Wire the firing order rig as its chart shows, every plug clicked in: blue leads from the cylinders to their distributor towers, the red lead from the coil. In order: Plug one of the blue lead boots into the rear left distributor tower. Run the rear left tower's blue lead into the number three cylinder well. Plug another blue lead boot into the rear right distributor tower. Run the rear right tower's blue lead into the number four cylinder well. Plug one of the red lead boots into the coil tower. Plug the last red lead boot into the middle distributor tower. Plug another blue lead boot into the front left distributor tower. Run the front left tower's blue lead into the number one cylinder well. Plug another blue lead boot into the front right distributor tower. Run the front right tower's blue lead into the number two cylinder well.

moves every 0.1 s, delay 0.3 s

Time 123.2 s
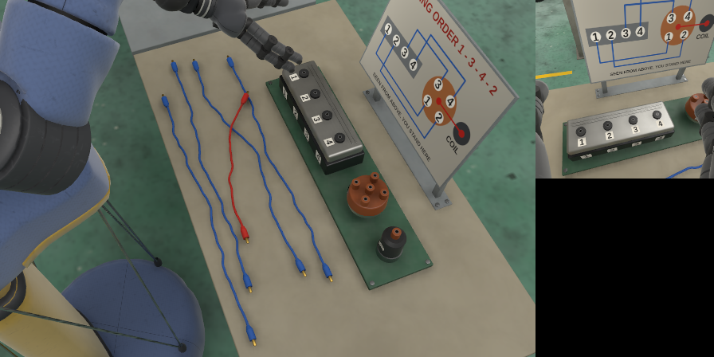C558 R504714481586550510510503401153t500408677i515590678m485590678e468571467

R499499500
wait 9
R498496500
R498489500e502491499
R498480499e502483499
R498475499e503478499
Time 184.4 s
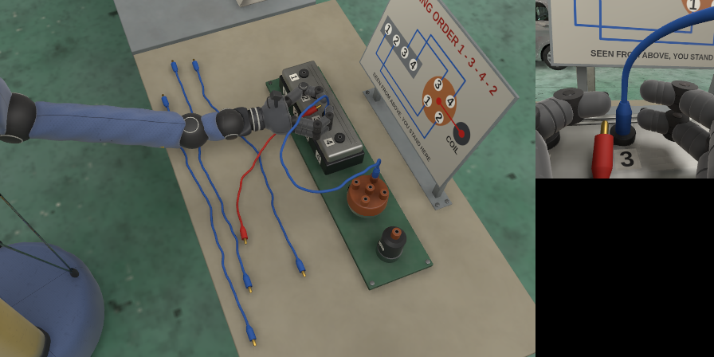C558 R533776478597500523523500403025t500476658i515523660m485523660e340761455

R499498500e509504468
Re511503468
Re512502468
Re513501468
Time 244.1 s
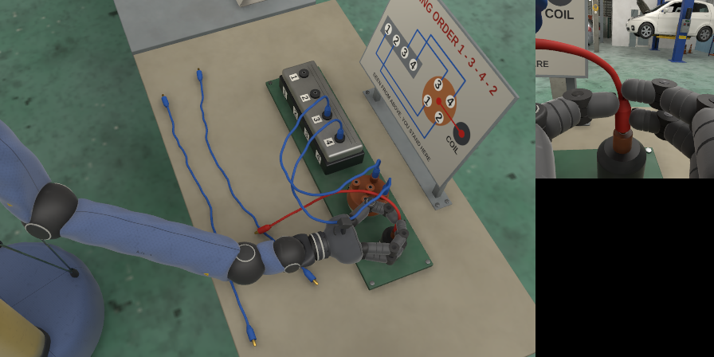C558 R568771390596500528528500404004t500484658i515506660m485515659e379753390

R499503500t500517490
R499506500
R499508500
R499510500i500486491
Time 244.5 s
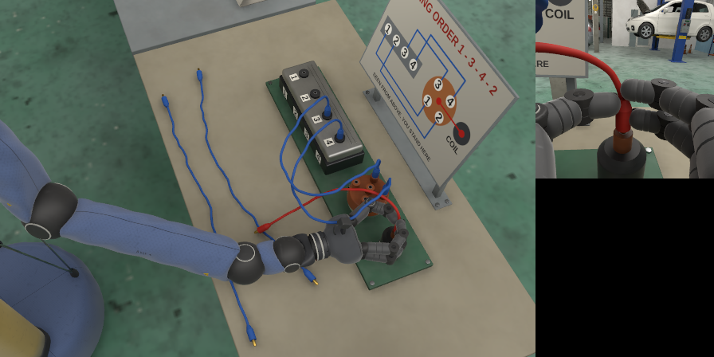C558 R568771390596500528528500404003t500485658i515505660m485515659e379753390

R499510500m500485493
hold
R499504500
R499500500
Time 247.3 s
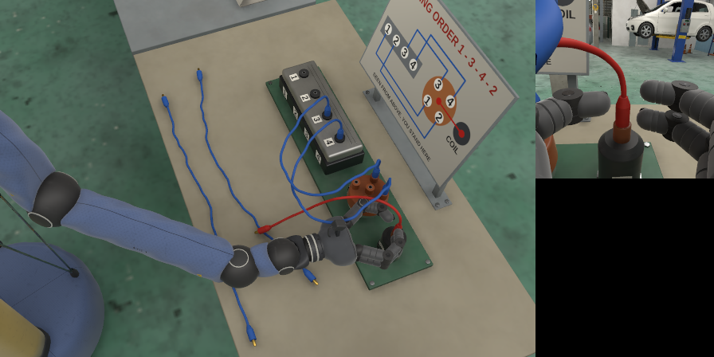C558 R563771389596501528528500404026t500475659i515523660m485523660e377755398

R453490487499501506500
R453489488498502509500
R455489491498503512500e464506499
R456490496497503515500e468504499
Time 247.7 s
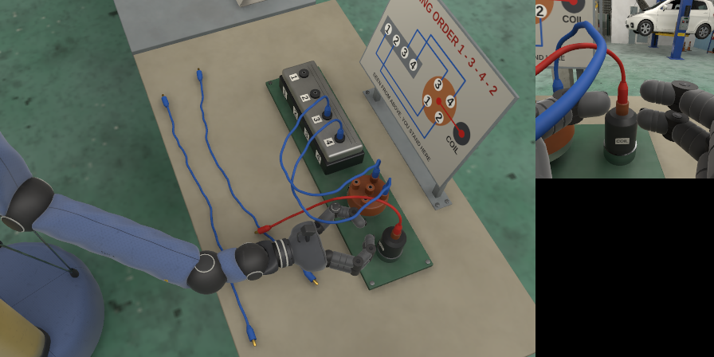C558 R549768385596502527527500404026t500475659i515523660m485523660e360760398

R457492504497503517500
R457494511497503518500
R458498516497503518500
R460503519496504518500
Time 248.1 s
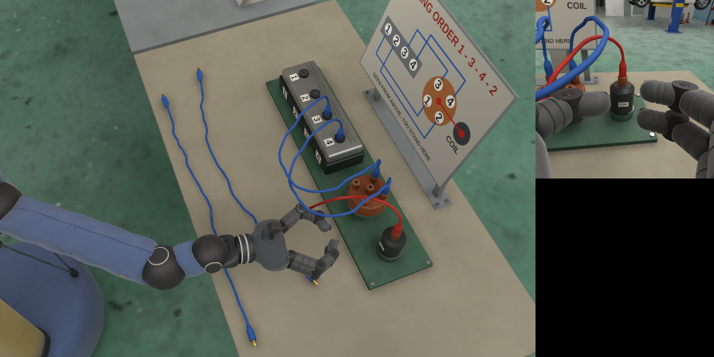C558 R526764380595522523523501403026t500475659i515523660m485523660e342763397

R462508522496504518500
R466513523497503518500
R470520524497503519500
R474525524496503519500
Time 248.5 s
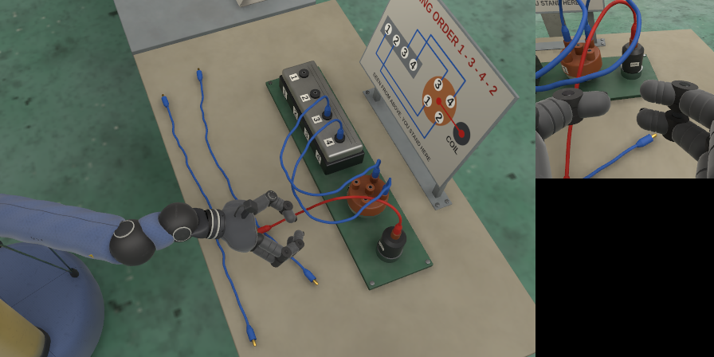C558 R508765386587547516517502401026t500475659i515523660m485523660e331763398

R477529524497503518500
R479532522497503517500
R482532518497503515500
R487528514498502511500
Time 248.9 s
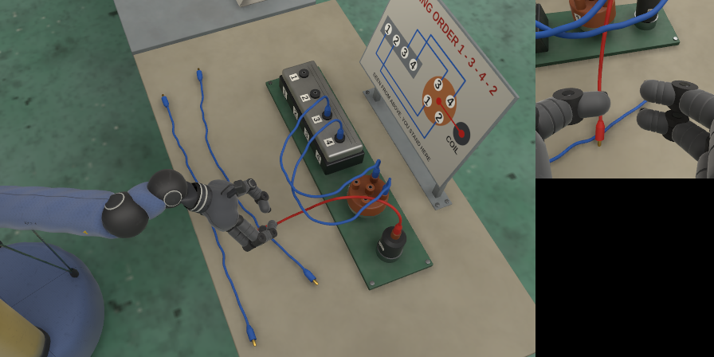C558 R494773396572569508511501401026t500475659i515523660m485523660e327764400

R492523509499501507500
R496517504
R498510501
R498504500500500501500
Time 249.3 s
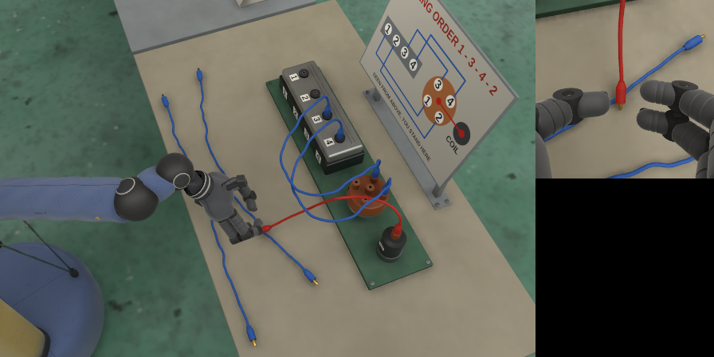C558 R486787403557582503506499400026t500475659i515523660m485523660e327764403

hold
hold
hold
hold
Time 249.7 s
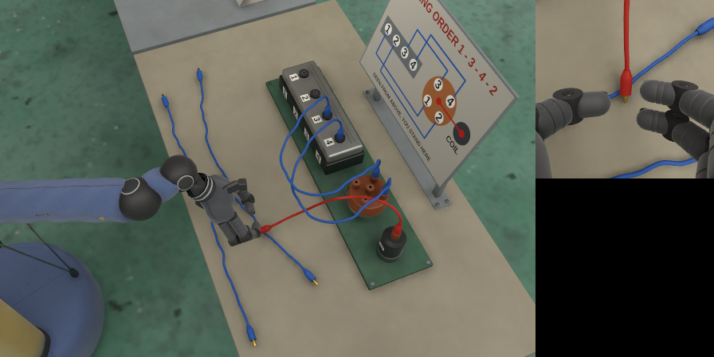C558 R485793404554584502506498400026t500475659i515523660m485523660e326764401

hold
R499498499
hold
R499499499
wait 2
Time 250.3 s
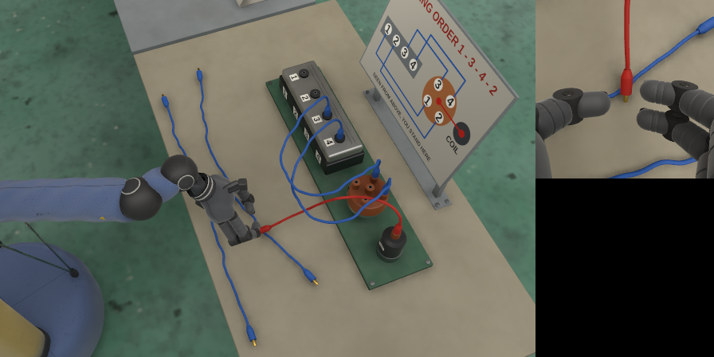C558 R485793404554584502506498400026t500475659i515523660m485523660e326764402

R502501500500500499500t500502500i500498500m500498500
R504505500t500503500i500499500m500499500e501500497
R507510500500499498500t500502500i500499500m500499500e501501504
R511513501t500502499i500499500m500499500e502501505
R512515501500500498500t500499500e504499497
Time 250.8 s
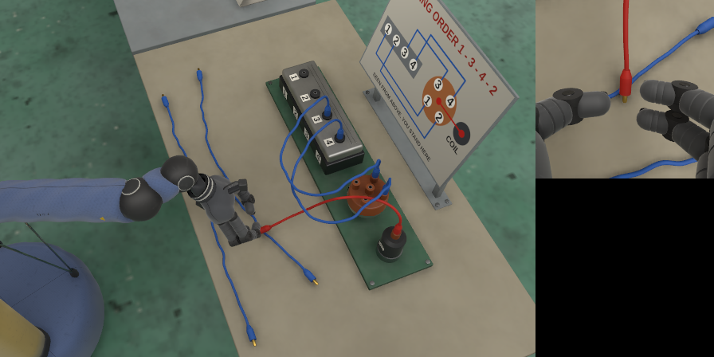C558 R485793404554584502506498400025t500475659i515523660m485523660e326764401

R511515500500500498500t500499500e505499498
R509513499t500499500e505500497
R507510500
R505506500
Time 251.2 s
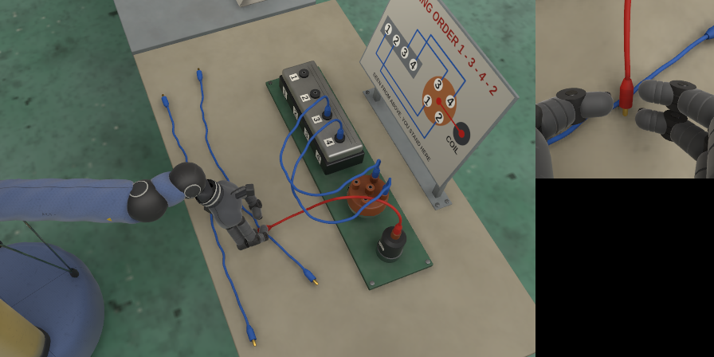C558 R490800404556583503507499400021t500478658i515521660m485521660e327764403

R503503500
hold
hold
hold
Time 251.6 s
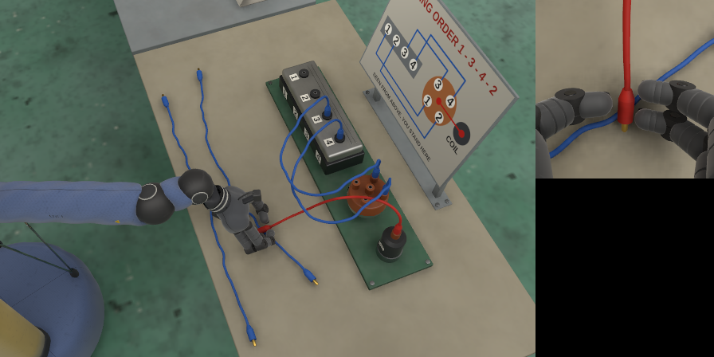C558 R493805404557582503507499400022t500477658i515521660m485521660e329764402

hold
Rt500504500i500496500m500496500
Rt500505500i500495500
Ri500495500m500495500
Rt500503500i500495500m500495500
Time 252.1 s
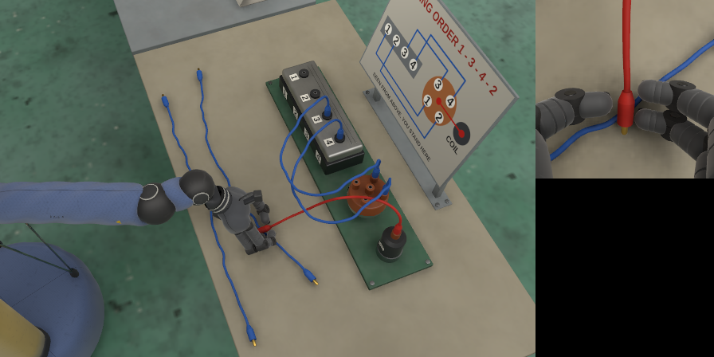C558 R494805404557582503507498400022t500477658i515521660m485521660e329764401

Rt500498500i500495500m500501500
Ri500495500
Rt500502499i500499499m500497499
Rt500510496i500495497m500491497
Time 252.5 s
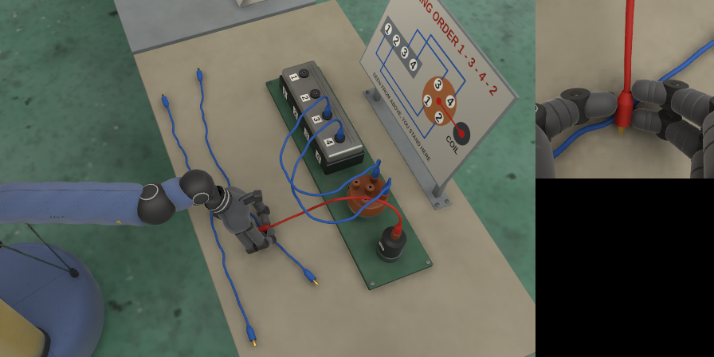C558 R494805404557582503507498400013t500481658i515516660m485517660e329764401

Rt500511495i500494496m500490496
R498495500t500511494i500492496m500490496
R497491500500499499500t500512494i500491495m500490495
R498486500501498497500
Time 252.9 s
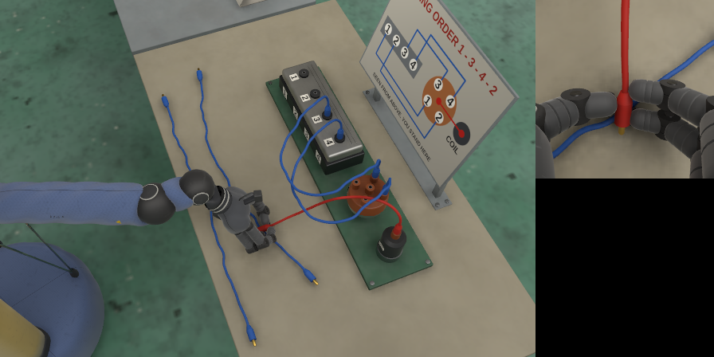C558 R494805404557582503507498400009t500482658i515513659m485515660e329764401

R501480501502498496500m500489495
R507472502503497493500i500490495e505501508
R513468503504495490500e508500504
R519467504504493487500t500513493e511500502
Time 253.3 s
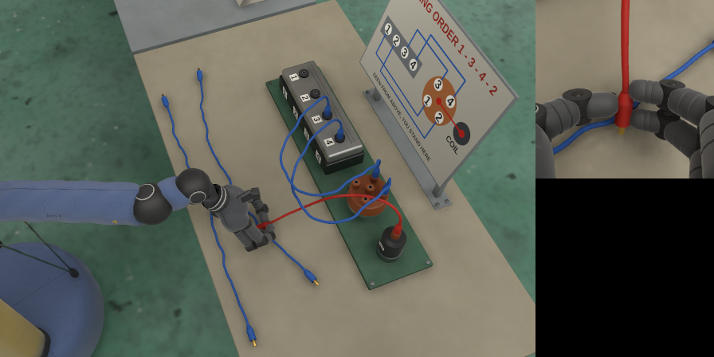C558 R493802404558581504508499400008t500483658i515513659m485515660e328764403

R525466505505492485500i500489494m500488494e514500499
R528467505506492484500t500515491i500488493m500486493
R529468505506492484500t500517490i500486493m500485492
R530468505506492484500
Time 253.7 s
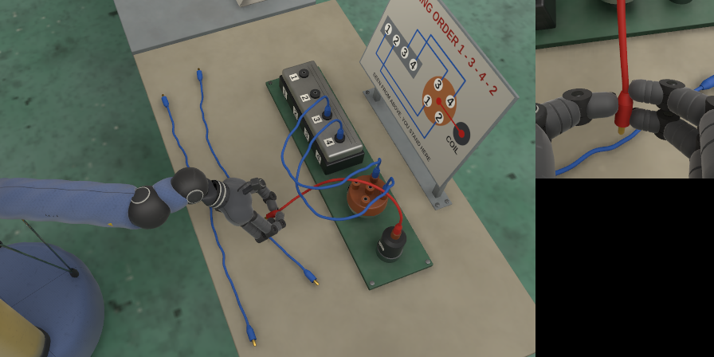C558 R501788407570570514517502401008t500483658i515512659m485515660e330764406

R530470506506491484500
R532473507506491484500
R533477507506492484500
R536483507506492484500
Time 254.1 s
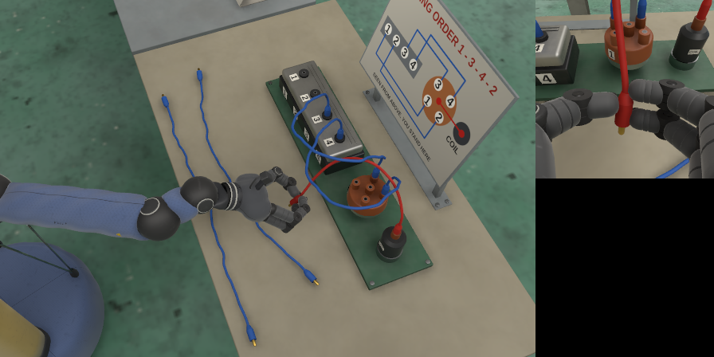C558 R514774410582550528530505405008t500484658i515512660m485515660e338764403

R539489508506492484500
R541494509505492484500
R541498509505493484500
R539502510505494487500e545489498
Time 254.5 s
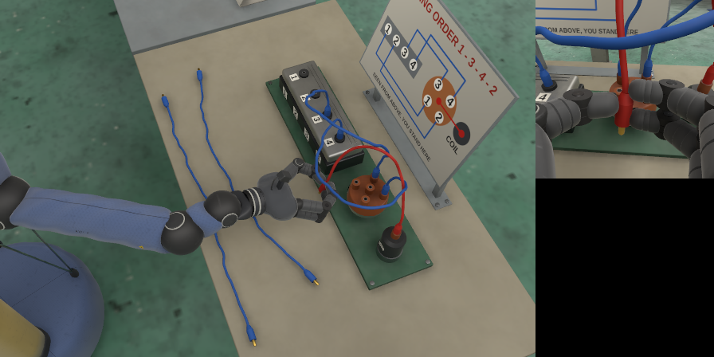C558 R530765413586528542543505410008t500484658i515512660m485515660e349763400

R534505511504495490500e543488499
R527506511502497493500
R519507509501498496500
R511506506
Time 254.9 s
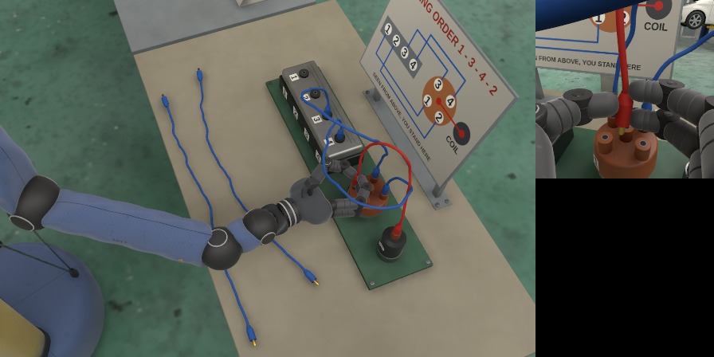C558 R548765418585506553553502415008t500484658i515512660m485515660e367759398

R506504504
R502501502
hold
R499499500
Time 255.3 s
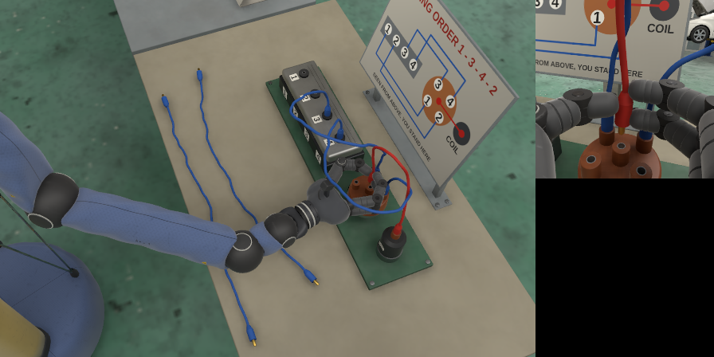C558 R556768421583501555555500417008t500484658i515512660m485515660e377755398

hold
hold
hold
hold
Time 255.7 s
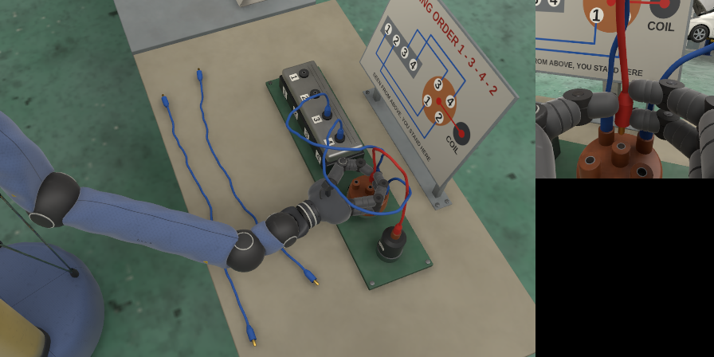C558 R556768421584501555555500416008t500484658i515512660m485515660e378755398

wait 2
R498502500499500499500
R497505500498500498500
R497507499498500498500
R498507499498500498500
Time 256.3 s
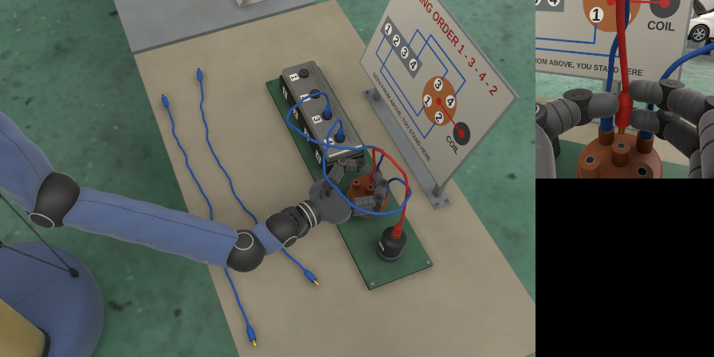C558 R556768421584501555555500416008t500484658i515512660m485515660e378755398

R501506501
R503504503
R502502503
R500502501
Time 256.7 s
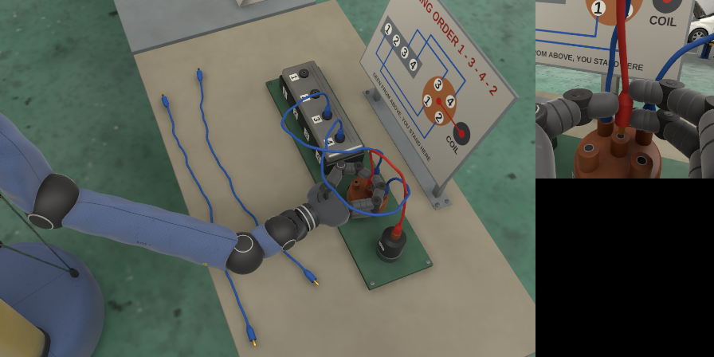C558 R556772421584500555555496416008t500484658i515512660m485515660e378755397

R499505500
R500506500
R500505501
hold
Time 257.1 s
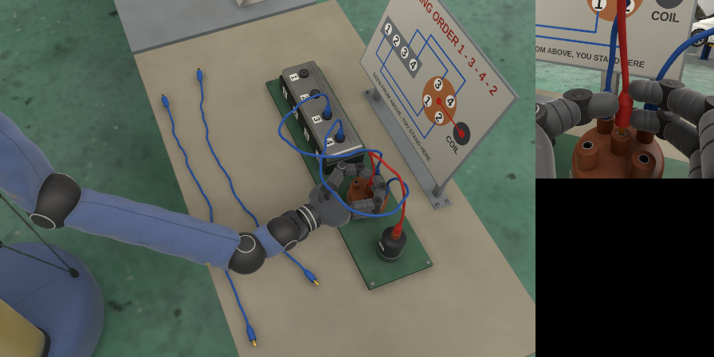C558 R557773422584500555555496416008t500484658i515512660m485515660e379755397

hold
hold
hold
Rm500485493
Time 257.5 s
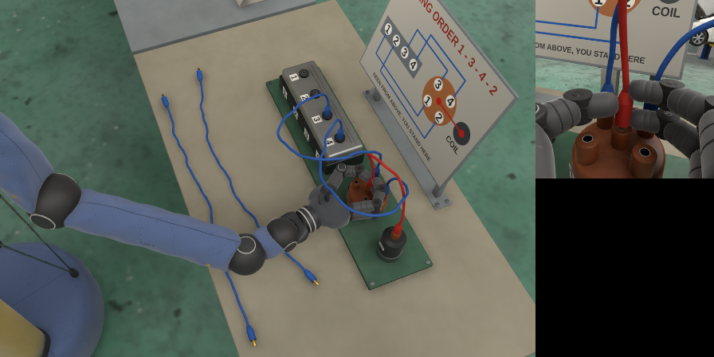C558 R557775422584500555555496416008t500484658i515512660m485515659e379754397

Rt500512493i500490494m500489495
Rt500504498i500498498m500497498
Rt500499500i500504500m500502500
Rt500498501i500505500m500502501
Rt500498501i500504500m500502501
R499498500i500503500
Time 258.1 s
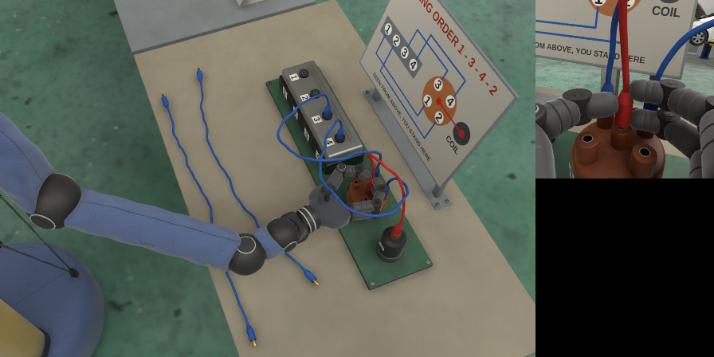C558 R557775422584501555555496416009t500483658i515513660m485516659e379754397

R498491498502500501500i500501500
R497486497504500502500
R497489498i500499500
hold
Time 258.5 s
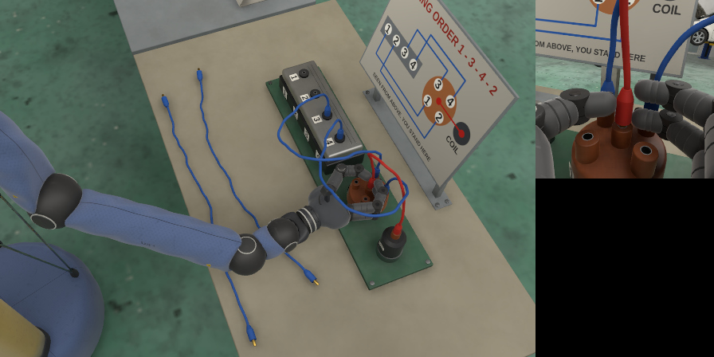C558 R557776422584501555555496416015t500481659i515518660m485518660e379755397

Rm500499500
Rt500505500i500496500m500495500
Ri500495500
Rt500500499i500495500m500498500
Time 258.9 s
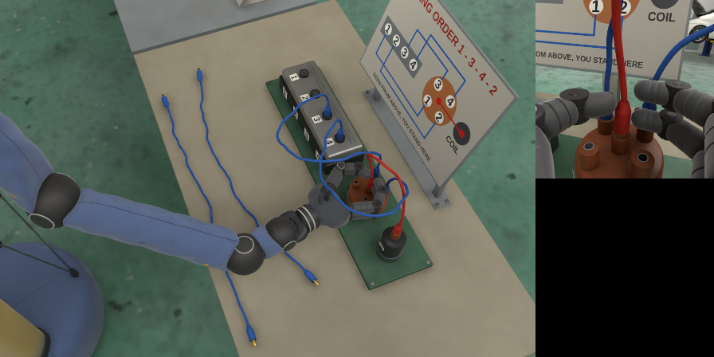C558 R556772421584500555555500416015t500481659i515517660m485518660e378755398

Ri500495500m500500499
Rt500499499i500495500
Ri500495500
Ri500495500
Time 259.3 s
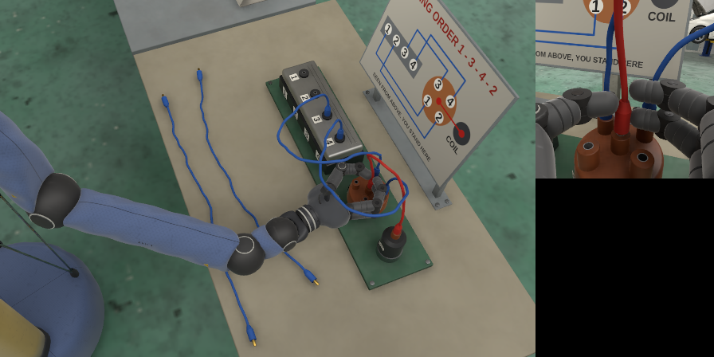C558 R556772421584500555555500416010t500482659i515513660m485516661e378755398

Ri500495500
Ri500494500
Rt500505498i500497498m500497499
Rt500511495i500493495m500492497
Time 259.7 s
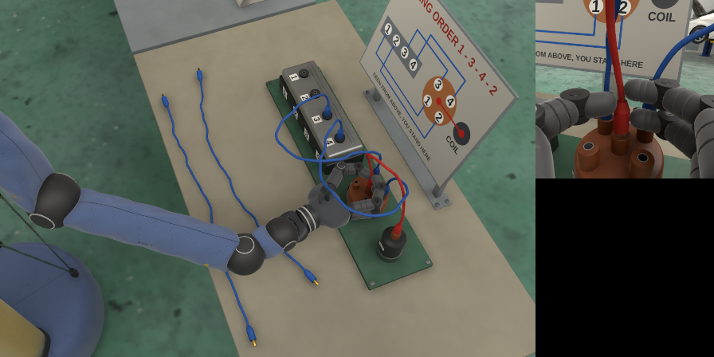C558 R556772421584500555555500416009t500481659i515508661m485516660e378755398

Rt500518490i500489491m500487493
Rt500519489i500486491m500486493
R499501500
R499503500m500486493
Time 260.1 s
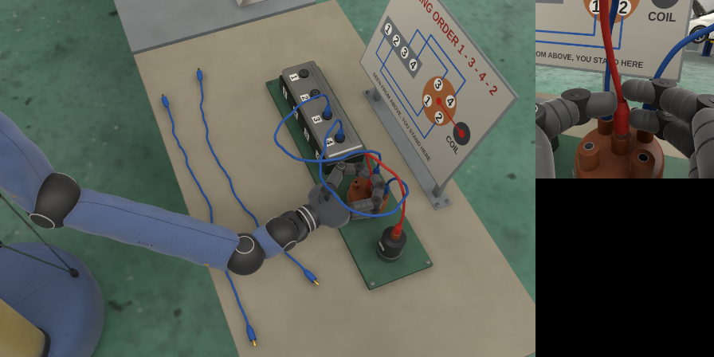C558 R556772421584500555555500416005t500482659i515506660m485514660e378755398

R499506500
R499508500t500517489
R499510500
R499511500
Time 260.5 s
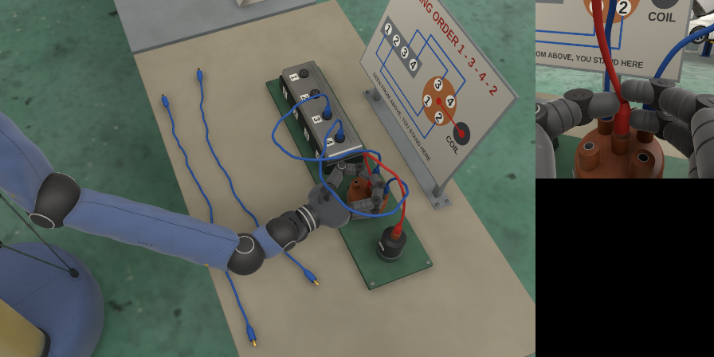C558 R556773421584500555555500416003t500484658i515505659m485514659e379755398

hold
hold
R498502500
R498498500
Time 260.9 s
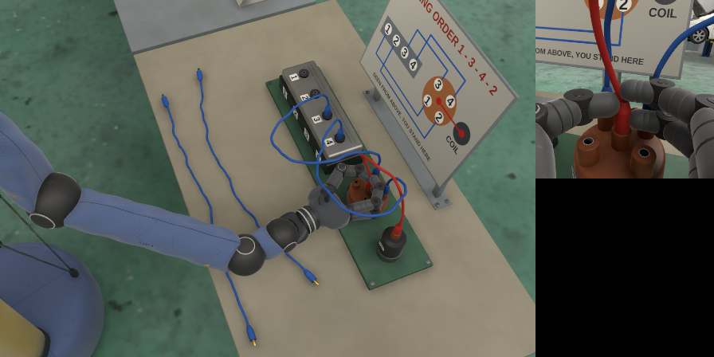C558 R556774421584500555555500416003t500484658i515504659m485514659e379754397

R498497500
hold
hold
hold
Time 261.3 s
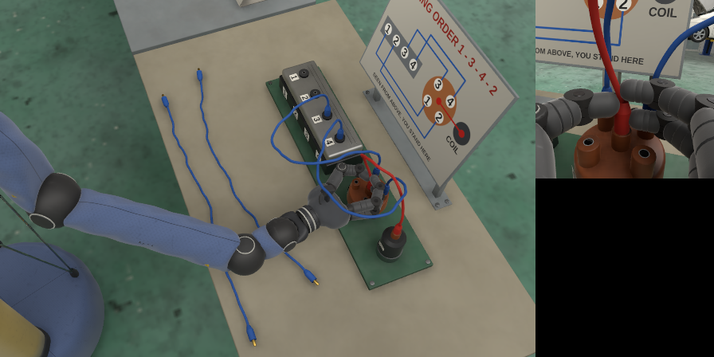C558 R556774421584501555555500416003t500484658i515504659m485514659e379755397

Rt500515491i500490494m500487494
Rt500506496i500501498m500496497
Rt500495499i500514500m500505500
Rt500491501i500517501m500508501
Rt500491501i500516501m500509501
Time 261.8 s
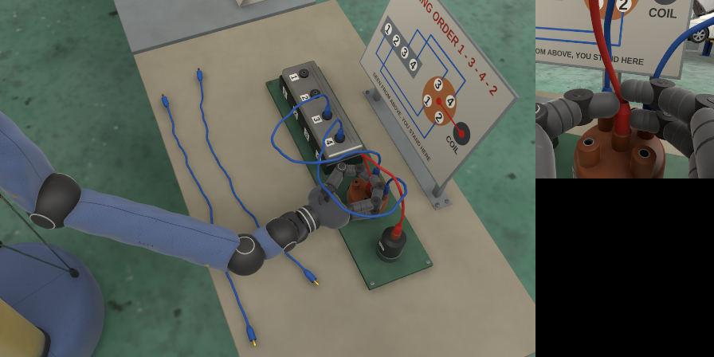C558 R556774421584500555555500416003t500484658i515504659m485514659e378755397

Rt500495501i500509501m500506501
Ri500503500m500502500
hold
R498498499t500501500i500499500
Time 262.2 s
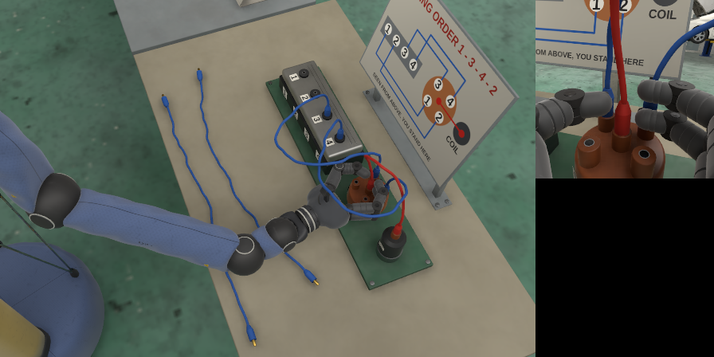C558 R556774421584500555555500416025t500476659i515523660m485523660e378755397

R495497497
R489496493
R481494489
R474493484
R467493479e477506493
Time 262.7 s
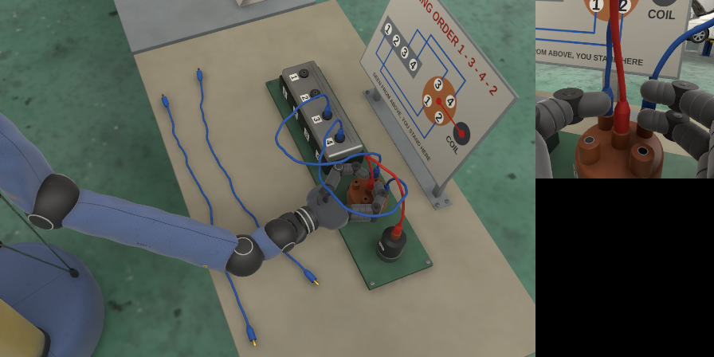C558 R555773420584500555555500416026t500476659i515523660m485524660e378755397

R464493476499499500500
R465494477497497500500
R469494479494495500500
R474493483491492500500
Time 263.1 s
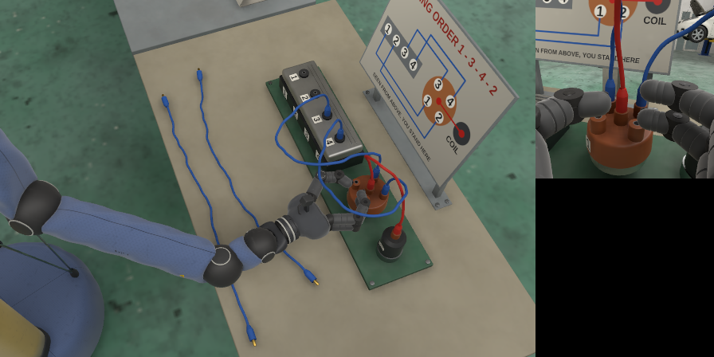C558 R543771412584501555555500416025t500476659i515523660m485524660e368758395

R479493486488490501500
R484492488486489501500
R486492490486488501500
R486492491485488502500
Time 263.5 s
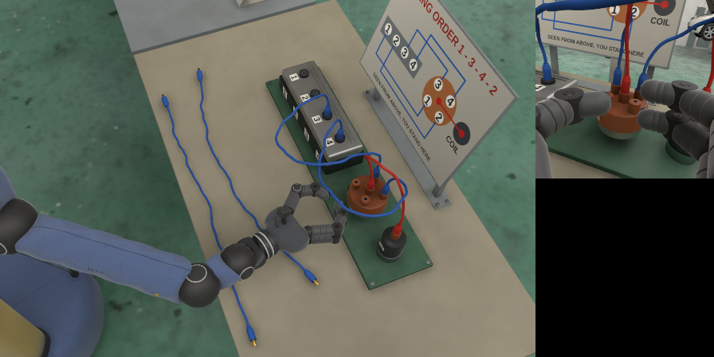C558 R530769404579508561561491422025t500476659i515523660m485524660e358758384

R486492491485488502500
R486491491485487502500e517475459
R487493490485487502500
R488494489485488502500
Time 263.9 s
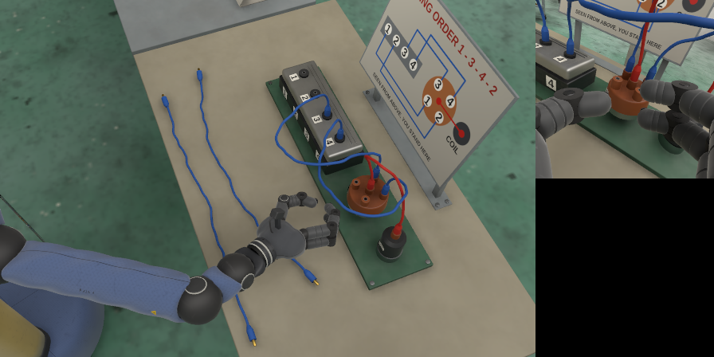C558 R524767400569522569572479434025t500476659i515523660m485524660e358751364

R489495488484488502500
R490496487484488502500
R491497486485488502500
R491497486485488502500
